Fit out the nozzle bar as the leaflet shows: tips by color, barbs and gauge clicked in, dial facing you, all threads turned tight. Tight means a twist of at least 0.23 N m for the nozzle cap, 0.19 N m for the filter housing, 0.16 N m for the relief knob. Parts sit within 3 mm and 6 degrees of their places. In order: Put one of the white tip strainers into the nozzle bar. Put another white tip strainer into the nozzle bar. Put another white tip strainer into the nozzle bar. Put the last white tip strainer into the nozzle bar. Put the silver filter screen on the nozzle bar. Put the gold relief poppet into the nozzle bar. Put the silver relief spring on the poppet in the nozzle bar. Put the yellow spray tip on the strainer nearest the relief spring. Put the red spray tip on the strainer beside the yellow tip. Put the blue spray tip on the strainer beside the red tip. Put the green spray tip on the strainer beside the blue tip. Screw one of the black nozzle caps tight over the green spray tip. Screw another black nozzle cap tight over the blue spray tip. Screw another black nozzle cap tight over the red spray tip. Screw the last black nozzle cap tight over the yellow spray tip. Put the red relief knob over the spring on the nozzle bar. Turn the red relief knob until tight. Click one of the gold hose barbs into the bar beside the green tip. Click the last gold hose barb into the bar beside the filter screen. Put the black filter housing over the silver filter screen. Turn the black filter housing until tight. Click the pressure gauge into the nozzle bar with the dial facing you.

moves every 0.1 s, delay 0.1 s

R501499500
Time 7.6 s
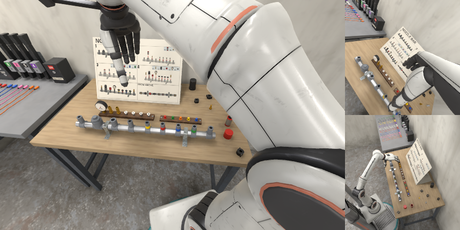C544 R455559364500600500472500596136t521485675i530648677m506649678r482650673l460647646e533535263

B499504496
B495514485
B491527470
B487539457
B485549447
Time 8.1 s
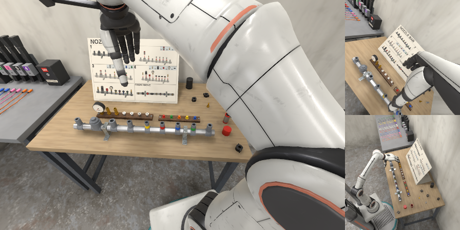C544 R455559364500600499472500596136t521485675i530648677m506649678r482650673l460647646e532535262

B483555440
B483557437
B483556438
B485551444
B486544451
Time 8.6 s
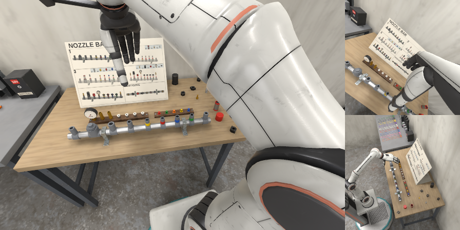C544 R455559364500600500472500596136t521484675i530648677m506649678r482650673l460647646e533535263

B489533463
B494519478
hold
hold
hold
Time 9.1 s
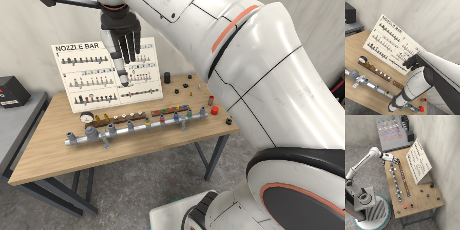C544 R456559364500600500472500596136t521484675i530648677m506649678r482650673l460647646e533535263

hold
hold
hold
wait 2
Ri501500500r500495501
Ri502500500m501500500r500467498l502482507
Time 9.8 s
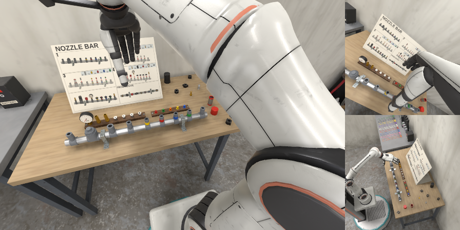C544 R455559364500600500472500596136t521485675i530648677m506649678r482650673l460647646e533535263

Ri503500500m502500500r502420471l506440504
Rm503500500r503419436l510413471
Rr502452429l507435435
Rr501489455l503474442
Rr501500484l500499474
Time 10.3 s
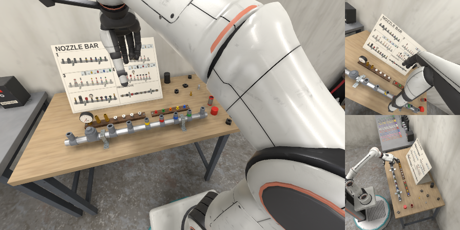C544 R455559364500600500472500596136t521484675i533648677m509649678r485557599l469554594e533535263

Rr501501496l501500495
R501501501t500504501i501493501m500496500r501500498l501501495
R500505505t500509501i501488501m500491500
R500513509t500511501i500487500m500488500r500500499
R500527515t500513500i500489500m500488500
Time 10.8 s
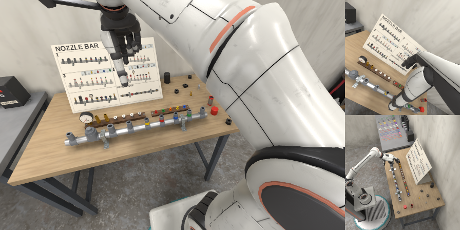C544 R455561365500600500472500596127t522491676i534638678m509642678r486557594l470555585e532535263

R499539519t500512500i500488500m500488500
R499544521t500512500i500487500m500488500
R499546521t500513500i500488500m500488500
R499547521t500512500i500488500m500488500
R499547520t500511500i500488500m500488500
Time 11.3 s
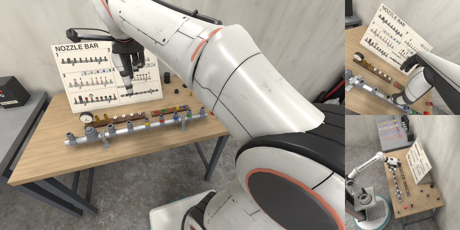C544 R454583376500600499472501596087t522512677i534618678m509622678r486557594l470555585e529535266

R499547520t500510500i500488500m500488500
R499547520t500510500i500488500m500488500
R499547519t500509500i500488500m500488500
R499547519t500509500i500494500m500488500
R499547519t500510500i500495500m500490500
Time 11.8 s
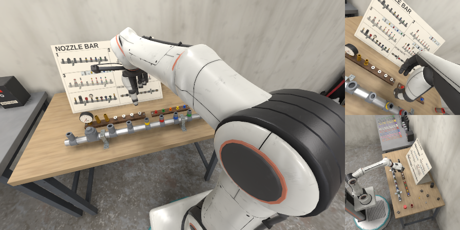C544 R453609387500600499472501596052t522527677i534598678m509602678r486557594l470555585e524535274

R499547518t500510500i500497500m500495500
R499546517t500506499i500495499m500496499r500500499l500500499
R499540515t500499500i500499500m500499500r499500500
R500529510t499500500
R501517505t501517496i499492498m500493497r500500498l501500498
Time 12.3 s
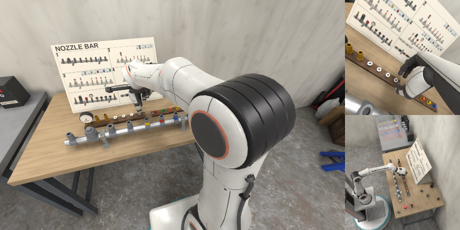C544 R452633396500600499472501596037t522536676i534594678m509594678r486557593l470555584e518536284

R501506502t500502500i500499500m501500500r500500501l501500500
R501501500501501500500t500498501i500502501m500502501r500500501
hold
Ri500502500
hold
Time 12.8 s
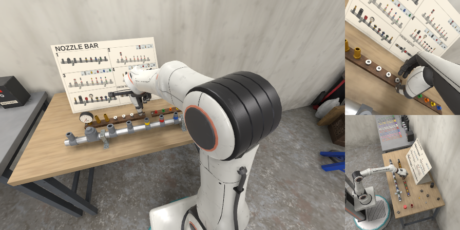C544 R452636397500600500473500596034t521539677i533594678m509594678r486557594l470555584e518537285

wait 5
R502498499
hold
hold
hold
R498504501
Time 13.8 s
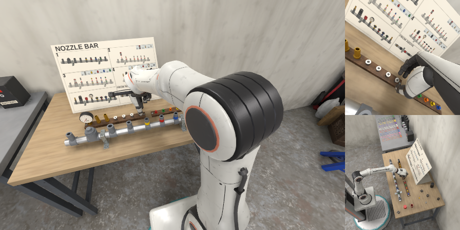C544 R452635397500600500473500596034t521539677i533594678m509594678r486557594l470555584e518537284

R496508503
R497511502
R499510500
R501507499
hold
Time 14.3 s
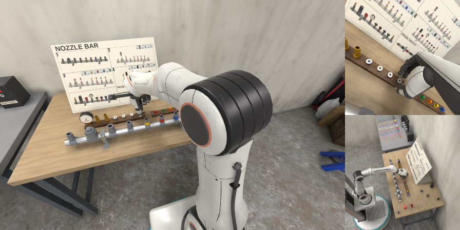C544 R451640398500600500473500596034t521539677i533594678m509594678r486557594l470555584e516537287

hold
hold
Rt500505500i500496500m500495500
hold
Rt500505500i500495500m500495500
Rt500504500i500495500m500495500
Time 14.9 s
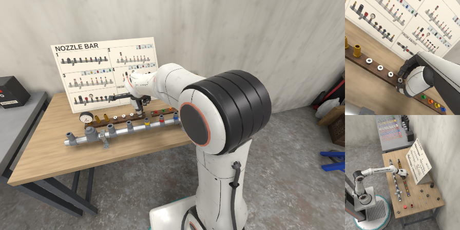C544 R451641398500600500473500596024t521544677i533590678m509589678r486557594l470555584e516537287

Rt500504500i500495500m500495500
Rt500504500i500495500m500495500
Rt500504500i500495500m500495500
Rt500504500i500495500m500495500
Rt499500500i500498500m500495500
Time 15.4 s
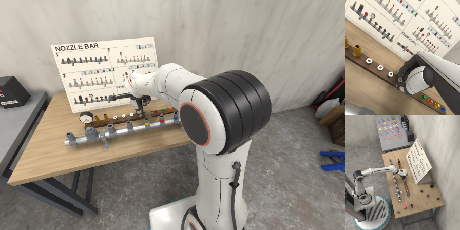C544 R451641398500600500473500596012t521549677i534583678m509581678r486557594l470555584e516537287

Rt500499500i500501500m500494500
Ri500501500m500494500
Rt500503499i500498499m500499499
Rt500507498i499496499m500500498r500500498l500501498
Rt500506499r500500496l500500497
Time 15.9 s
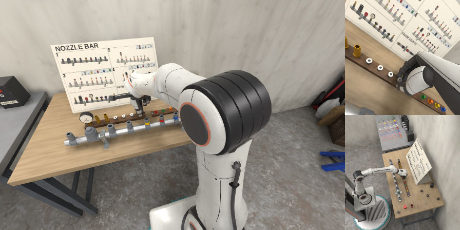C544 R451641398500600500473500596009t521549676i534583678m509577677r486557592l470556583e516537287

R501495499t501504499r500500496l501500496
R501488499m500499500r500501496l501501497
R506481499r500501497l500501497
R516478497500501501500r500501497
R528477494500502501500
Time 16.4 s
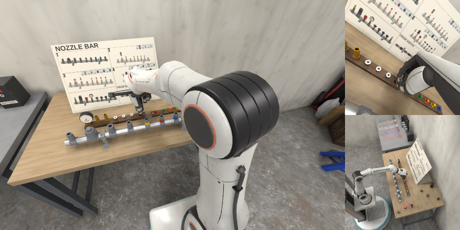C544 R455633397499600500474500596009t521549676i533583678m509577677r486558587l469557578e519536284

R540477493500503500500
R546477491500503500500
R547479491499503500500t501504499i500496499r500501499
R549480491499504499500t501505499l501501499
R550481491499504499500r500501498l501501498
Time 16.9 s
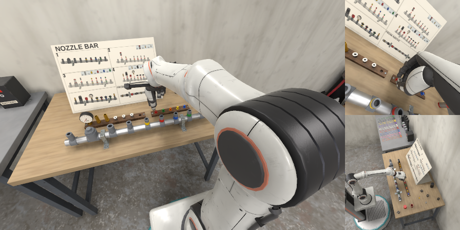C544 R477622393499600500479499598009t521550676i534582678m509577677r486559586l469557578e527534269

R548483491499503499500
R549485491499503499500
R551486491500504499500
R550487491500504499500
R550490491499504498500
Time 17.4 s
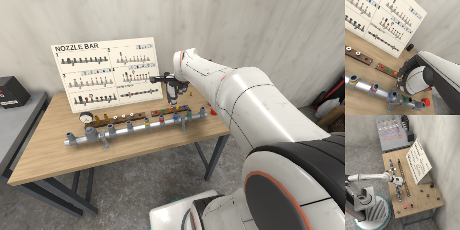C544 R503614389498600501485499599008t521550677i534582678m509577677r486559584l470558576e529535256

R549494491499504498500
R539501493499503499500
R524507495
R512508498
R505504499
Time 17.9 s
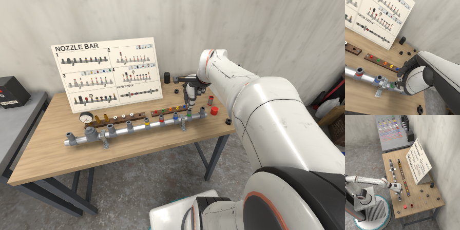C544 R520615386499600500489500599008t521550676i534582678m509577677r486559584l470558576e527536251

Rt502503499
R500500500r499500501l500500501
hold
Rt501504499
hold
hold
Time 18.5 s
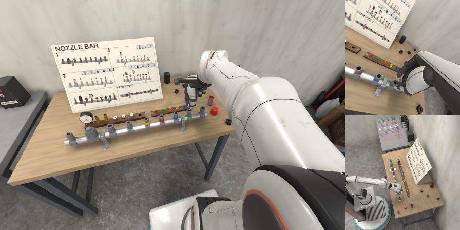C544 R521615386500600500489500599009t522549676i534582678m509576677r485559585l469558577e527536252

R500504499
R500508499
R500511499
R501511500
R501511500
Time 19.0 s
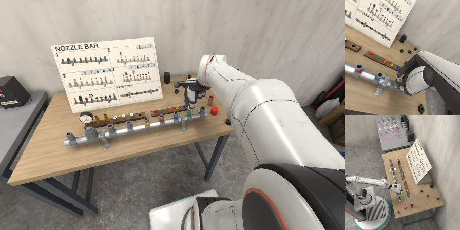C544 R521620385500600500489500599009t522549676i534582678m509576677r485559585l469558577e527536252

R500509499
R500505499
hold
hold
hold
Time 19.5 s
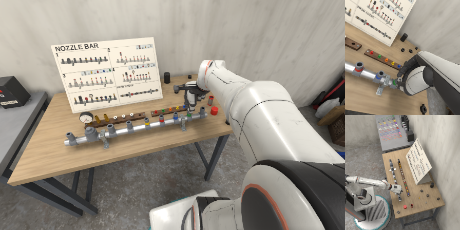C544 R521622385500600500489500599009t522549676i534582678m509576677r485559585l469558577e527536253

Rt500502499i499498499
Rt500501500i500499500
Rt500499500i500501500m500501500
R500500500500499500500t500498500i500502500m500502500
Rt500497500i500503500m500503500
R500498500t500497500i500503500m500504500
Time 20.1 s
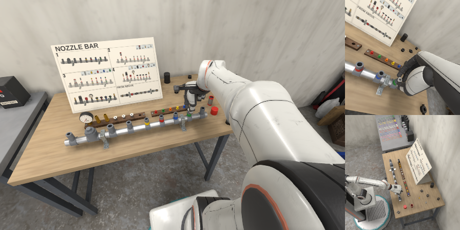C544 R521622385500600500488500599012t521547676i534584678m509578677r485559585l469558577e527536253

R500491500t500492500i500508500m500513500r500500503l500499502
R497485500t500492500i500509500m500514501
R485483502500499500500t500495500r500501504l500500502
R471487503500498500500r500500503l501500502
R457495505500497500500i499500500m500502500r500500503l501500502
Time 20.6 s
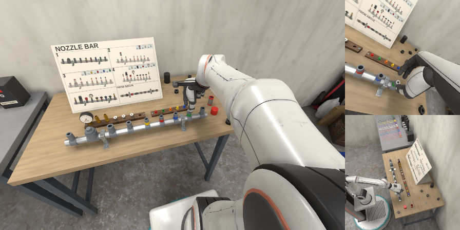C544 R516617386500600500488500599033t521539676i534594679m509593678r486559589l469557580e528536253

R449502506500497500500l501500502
R446507506500497500500r500499502l500500502
R446509506500497501500r500499502
R446511506500496501500l501499502
R448512506501496501500r500499502
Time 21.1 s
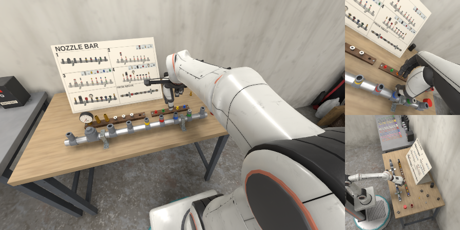C544 R486619389501600499481501598034t521539677i533594678m509594678r486558593l469556583e529535263

R447515505501497502500r500499501
R447516505500497502500
R449516506500497501500
R449517506501497501500
R450518505501497502500
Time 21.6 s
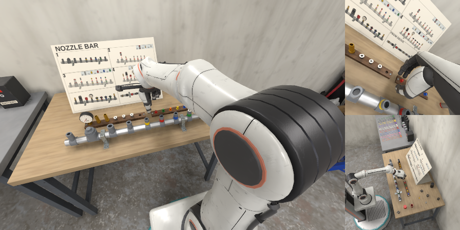C544 R457628392501600500476501597034t521539677i533594678m509594678r486557594l470556584e522535278

R455518505501497502500
R466515504
R481511502500499501500
R493505501
hold
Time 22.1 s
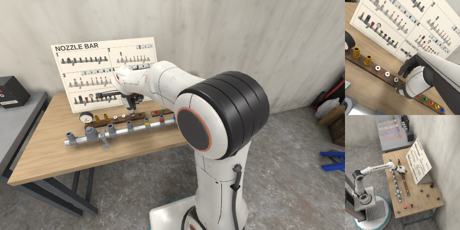C544 R441635394501600499473501596034t521539677i533594678m509594678r486557594l470556584e514538287

R501499500
hold
hold
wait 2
R499503501
R497508502
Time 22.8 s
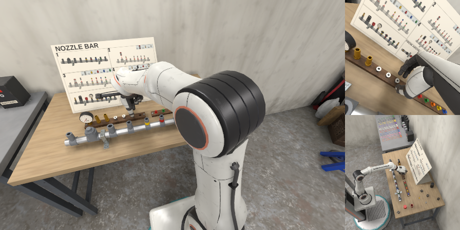C544 R441636394500600500473500596034t521539677i533594678m509594678r486557594l470556584e514538287

R498512501
R500512500
R501507499
R501501499
hold
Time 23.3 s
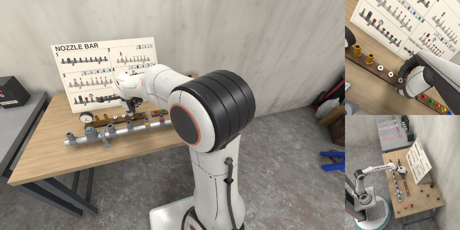C544 R440641395500600500473500596034t521539677i533594678m509594678r486557594l470556584e512538289

hold
Rt500503500i500496500m500497500
Rt500505500i500494500m500495500
Ri500493500m500495500
Rt500504500i500493500m500495500
Rt500504500i500493499m500495500
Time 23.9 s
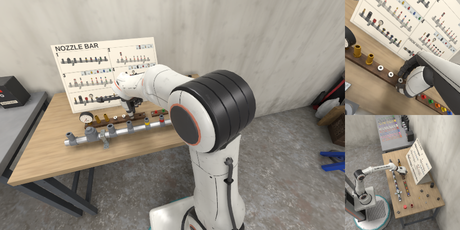C544 R440641395500600500473500596022t521544677i533586679m509589678r486557594l470556584e512538289

Rt500504500i500493499m500495500
Rt500504500i500494500m500495500
Rt500504500i500496500m500495500
Rt500504500i500495500m500495500
Rt500499500i500500499m500494500
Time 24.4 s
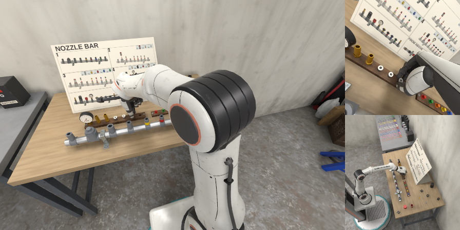C544 R440641395500600500473500596011t521548677i534579678m509582678r486557594l470556584e512538289

Rt500503499i500498499m500499499
Rt501507498i499498499m500499498r500501496l500500497
R501498500t501506499m500501499r500500496l501500496
R501492500m500499500r500500496
R503484499i500497499m500498499r500501496l500501497
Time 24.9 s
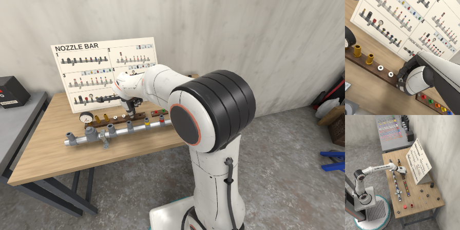C544 R440640395500600500473500596009t521549677i533579678m509581678r486557590l470556581e513538288

R513477496
R525475494
R538474491
R545474489t500505498r500501499l501500499
R550475488t500506498i499497499r500501498
